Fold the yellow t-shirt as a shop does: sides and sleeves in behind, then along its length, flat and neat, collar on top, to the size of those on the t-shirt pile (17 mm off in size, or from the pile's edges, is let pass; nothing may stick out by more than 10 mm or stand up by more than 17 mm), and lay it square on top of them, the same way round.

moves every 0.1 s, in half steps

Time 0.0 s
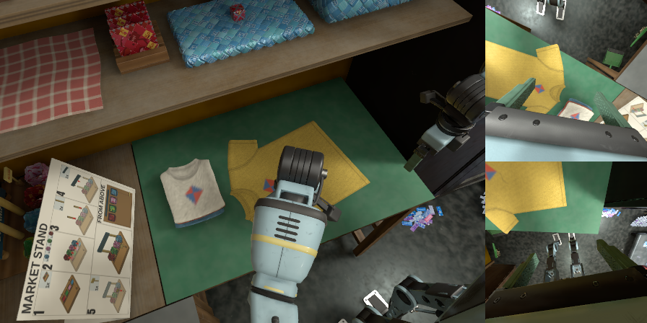C559 R611673353500600500581500559110e681600382 L522670314500600500419500441110e508629239

hold
B500502499
B501506495
B502511490
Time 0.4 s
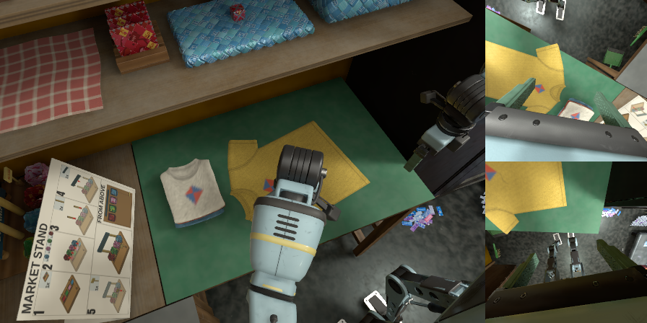C559 R610673353500600500582500558110e681600382 L521670315500600500419500442110e507629239

B502517486
B503522482
B504527478
B505530475
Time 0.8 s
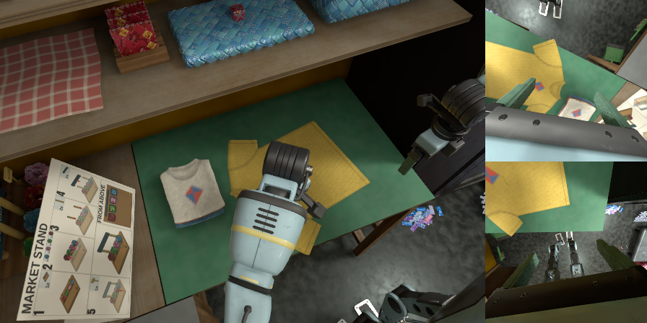C559 R606673349500600500585500553110e678600375 L514670317500600500416500446110e497629243

B505533474
B505534472
B506535471
B506535471
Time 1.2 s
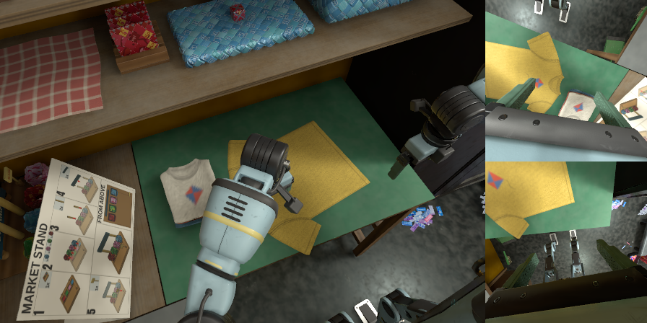C559 R599673345500600500589500545110e674600365 L505670321500600500411500454110e482629248

B505534472
B505532474
B505529476
B504525479
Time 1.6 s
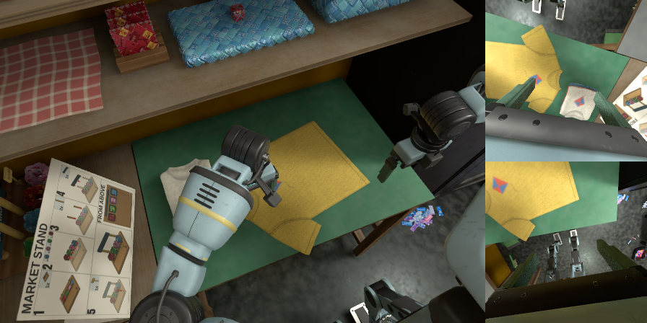C559 R593673342500600500592500538110e669600356 L497670326500600500408500461110e468629255

B503521483
B502516487
B501510491
B500504496
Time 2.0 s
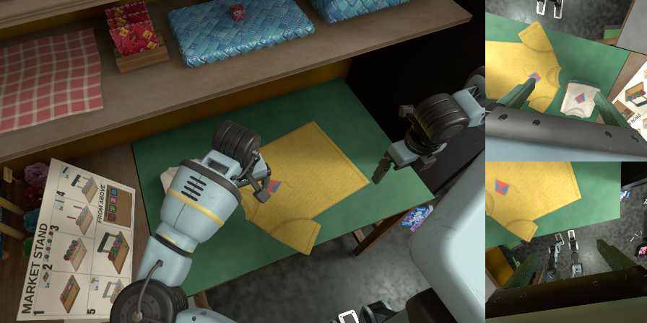C559 R590673341500600500594500535110e666600351 L494670328500600500407500464110e461629259

hold
hold
hold
hold
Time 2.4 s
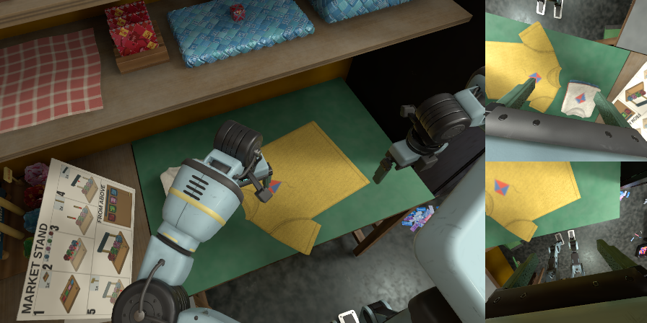C559 R590673341500600500594500535110e666600351 L494670328500600500407500464110e461629259

hold
B504503500
B510508500
B513512500
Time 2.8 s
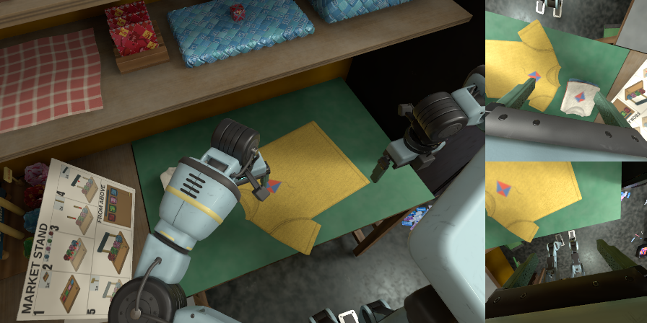C559 R588672343500600500594500535110e664600352 L492670329500600501407500464110e459629260

B510510500
hold
B501500500
B500500500
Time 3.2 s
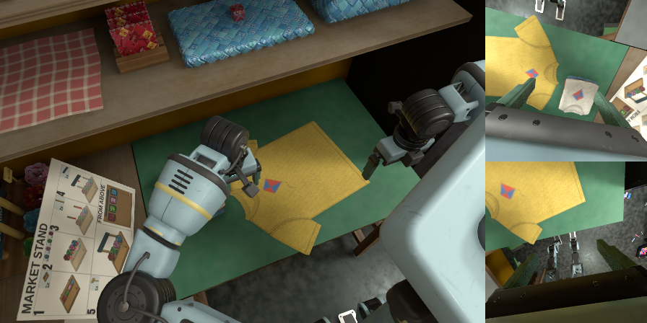C559 R585672344500600500594500535110e660600354 L489670330500600500407500464110e456629262

B501501500
B503503500
B504504500
B505504500
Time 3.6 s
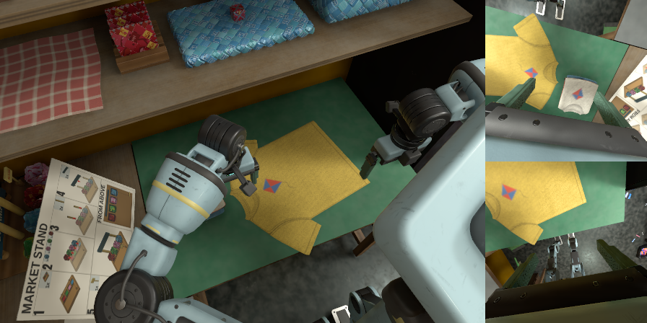C559 R583673345500600500594500535110e659600354 L487670331500600500407500464110e454629262

B505504500
B506505500
B506505500
B507506501
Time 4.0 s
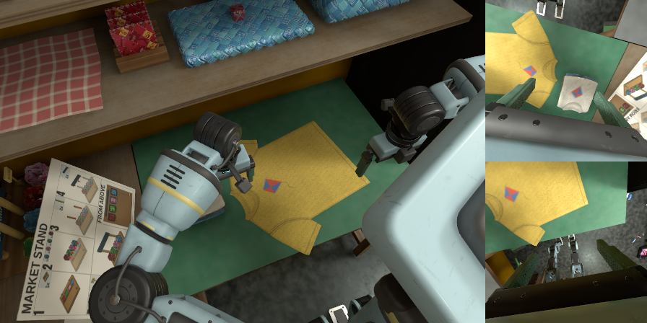C559 R580673347500600500594500535110e656600356 L484670333500600500407500464110e452629264

B507506501
B507507500
B507507500
B508507500
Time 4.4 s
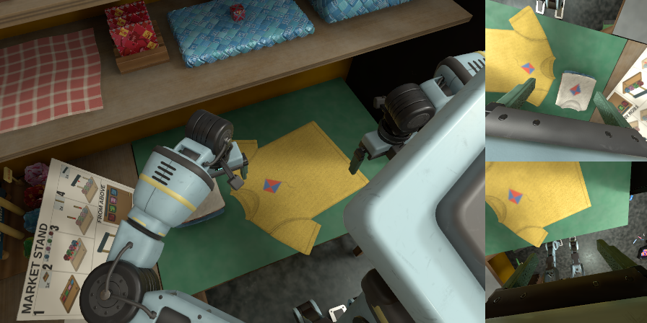C559 R576673348500600500594500535110e652600358 L480670335500600500407500464110e448629266

B508507500
B508507500
B508507500
B508507500
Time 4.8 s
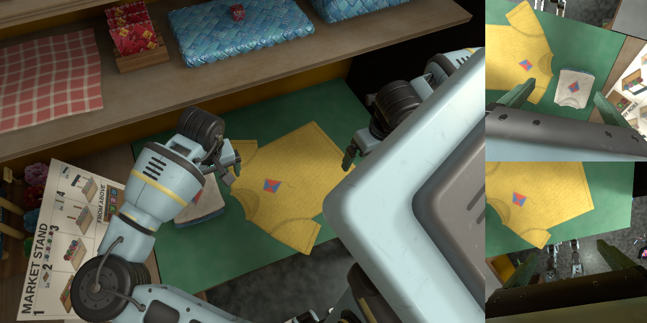C559 R572673351500600500594500535110e648600360 L476670337500600500407500464110e444629268

B508506500
B507506500
B507506500
B507506500
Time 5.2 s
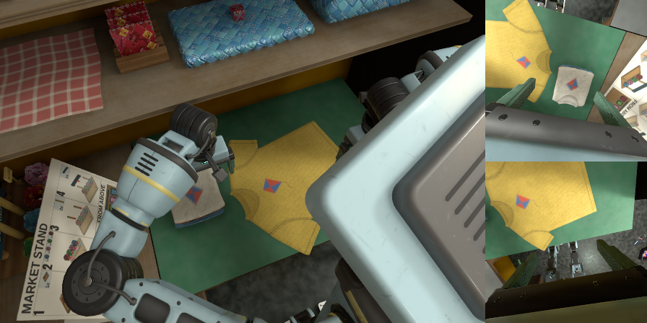C559 R568673353500600500594500535110e644600362 L472670339500600500407500464110e440629270

B506506500
B505505500
B505504500
B505504500
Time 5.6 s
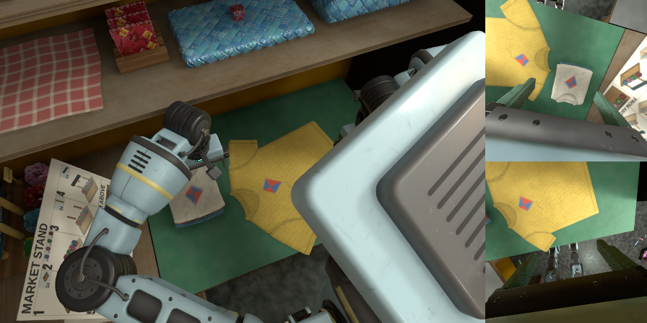C559 R566673354500600500594500535110e641600364 L469670341500600500407500464110e437629271

B504503500
B503502500
B502502500
hold
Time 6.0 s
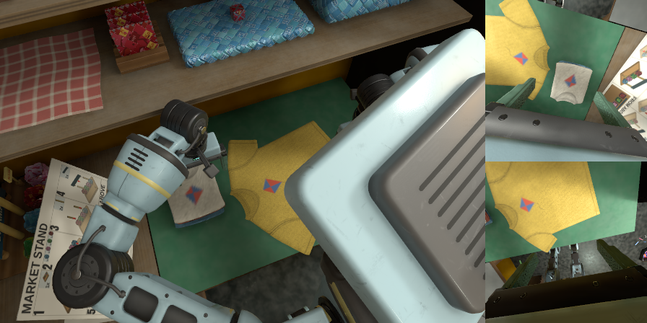C559 R564673355500600500594500535110e640600365 L468670341500600500407500464110e435629272

hold
hold
B501501500
B502502500
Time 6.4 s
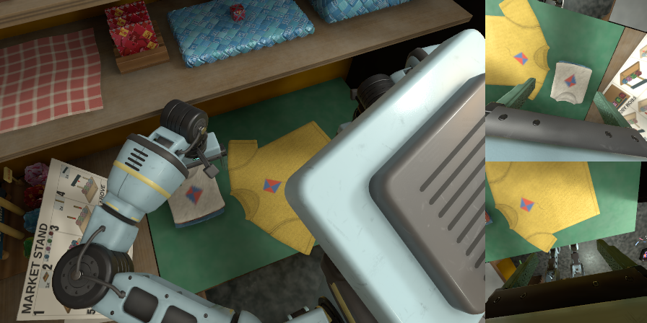C559 R564673355500600500594500535110e640600365 L468670341500600500407500464110e435629272

B503502500
B503503501
B503503501
B503503500
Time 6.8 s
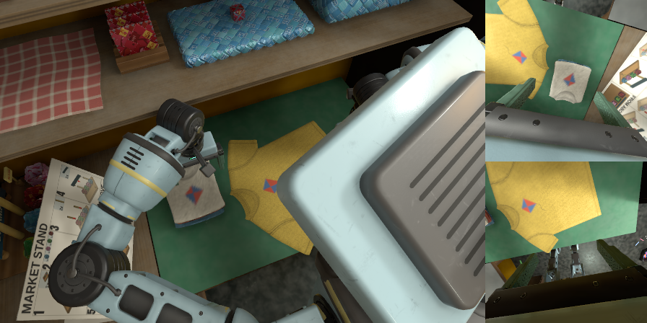C559 R562673356500600500594500535110e638600366 L466670342500600500407500464110e434629273

B504503500
B504503500
B503503500
B503503500
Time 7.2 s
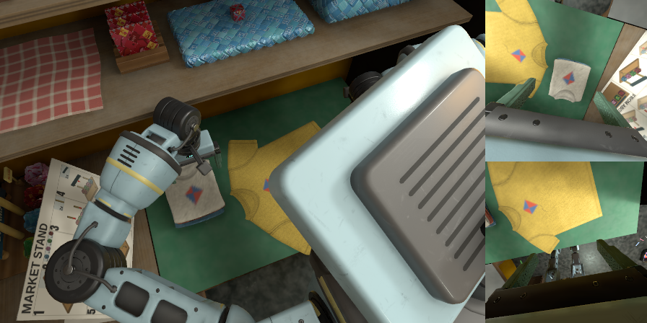C559 R560673357500600500594500535110e636600367 L464670343500600500407500464110e432629274

B503502500
B502501500
B501501500
hold
hold
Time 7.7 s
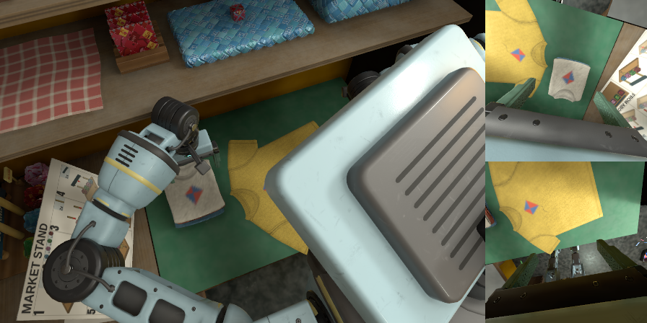C559 R559673357500600500594500535110e635600367 L463670343500600500407500464110e431629275

hold
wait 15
E507490
E524465
E547432
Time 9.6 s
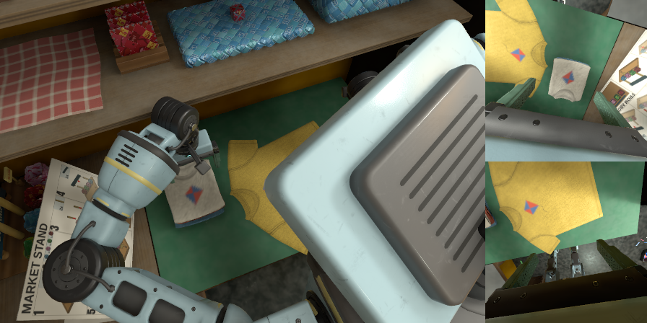C559 R560673357500600500594500535110e635600367 L463670343500600500407500464110e431629275

E569401
E582382
E583380
E571397
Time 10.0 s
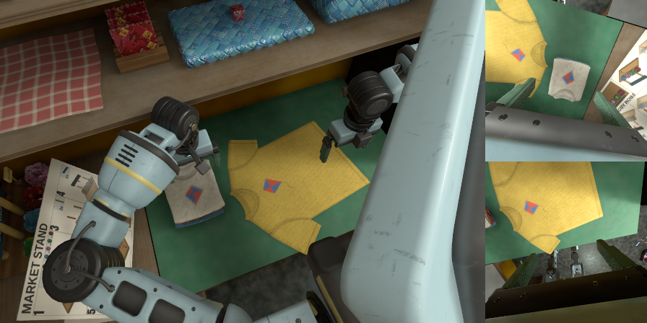C559 R560673357500600500594500535110e635600367 L463670343500600500407500464110e431629275

E549429
hold
hold
hold
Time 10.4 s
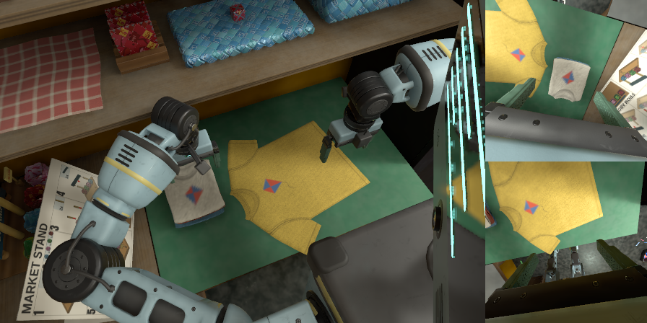C559 R560673357500600500594500535110e635600367 L463670343500600500407500464110e431629275

hold
hold
hold
L500500500500500500460
L503502501500496500460
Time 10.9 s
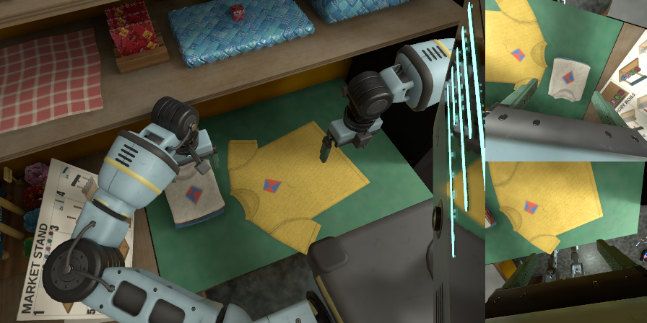C559 R559673357500600500594500535110e635600367 L463670343500600500407500464094e431629275

L509502501500492500460
L517502501500486500463
L525502501500478500500
L532504501500472500500
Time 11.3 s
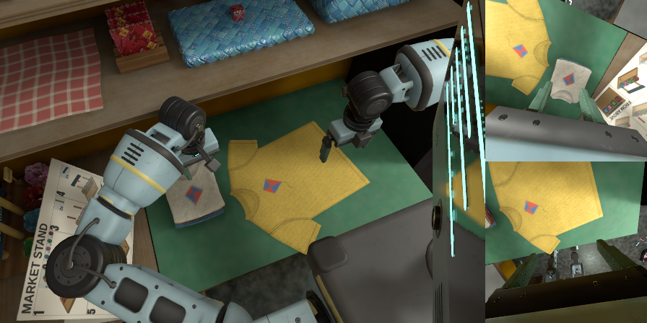C559 R559673357500600500594500535110e635600367 L468671344500600500413500451050e431629276

L536504501500466500500
L538504501500464500500
L538504501500464500500
L538506501500464500500
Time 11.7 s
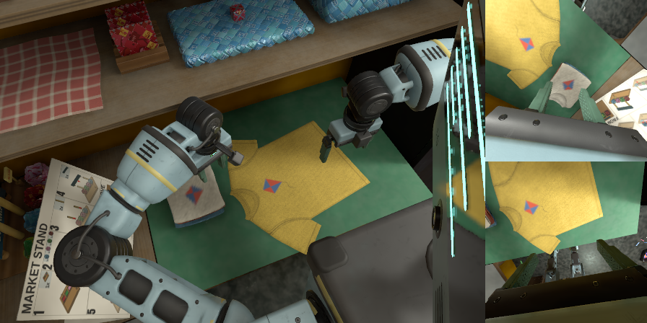C559 R559673357500600500594500535110e635600367 L476672344500600500429500429050e433630280

L538506501499464498500
L538504501499464498500
L538504501500464500500
L538504501500464500500
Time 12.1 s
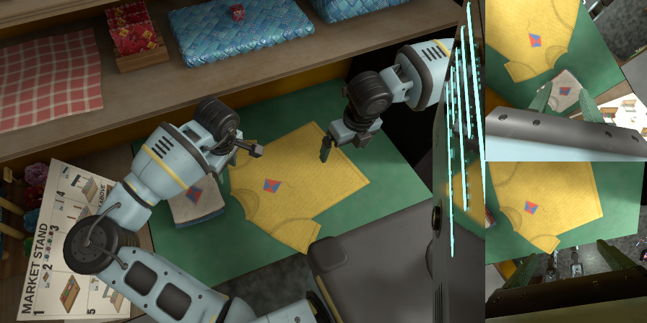C559 R559673357500600500594500535110e635600367 L484673344500600500451500413050e435630284

L538504501500464500500
L538504501500464500500
L538506501500464500500e513494523
L538506501500466500500
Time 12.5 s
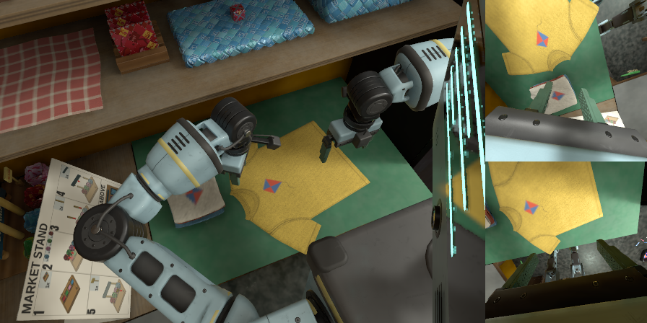C559 R559673357500600500594500535110e635600367 L493674344500600500477500403050e438630289

L536504501500466500500
L532502503500468500500
L528502502499474498500
L519502500499482498500
